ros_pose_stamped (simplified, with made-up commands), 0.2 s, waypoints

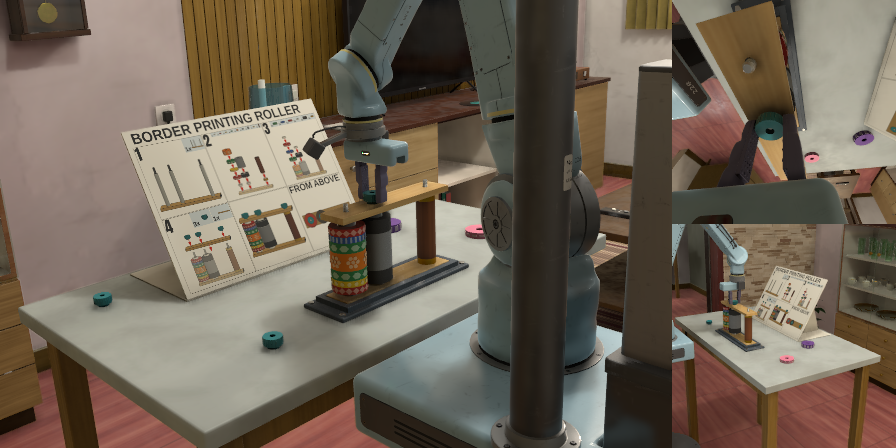R 415 -55 173, -1 0 -100, 100 1 -1, 28. Base. Camera -436 779 489, 71 -64 -30, -68 -73 -5
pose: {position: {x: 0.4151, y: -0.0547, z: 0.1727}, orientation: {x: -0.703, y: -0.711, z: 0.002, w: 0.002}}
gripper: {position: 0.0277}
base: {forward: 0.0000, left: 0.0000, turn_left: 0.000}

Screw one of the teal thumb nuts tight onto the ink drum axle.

pose: {position: {x: 0.4151, y: -0.0547, z: 0.1727}, orientation: {x: -0.706, y: -0.708, z: 0.002, w: 0.002}}
gripper: {position: 0.0419}
base: {forward: 0.0000, left: 0.0001, turn_left: 0.000}
